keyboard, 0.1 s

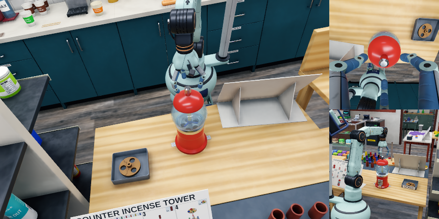R 20 567 701, 0 100 1, -94 0 35, 83, tips 0 -50 146, 43 25 146, -43 25 146. Base. Camera 939, -8 70 71, 99 12 0

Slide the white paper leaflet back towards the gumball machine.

> d1 r14 w6
